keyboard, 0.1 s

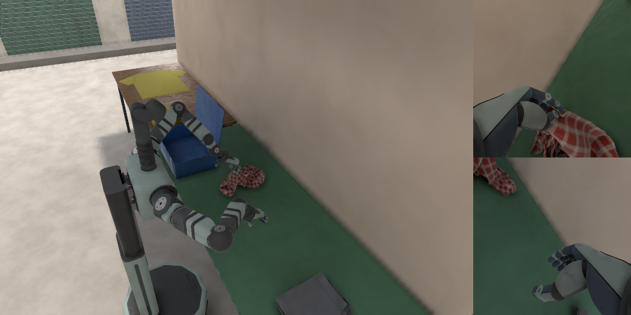R 115 1144 1014, 7 100 4, 80 -8 59, 49, tips 13 9 105, 18 71 106, 3 70 105, -11 71 102. L 13 1143 1398, 14 99 -2, -98 13 -16, 0, tips 14 -43 101, 23 -43 104, 3 -47 105, -11 -43 102. Base. Camera 1330, 1 59 80, 100 -2 0

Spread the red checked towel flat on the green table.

L> d2 r16 s1 i1 l1
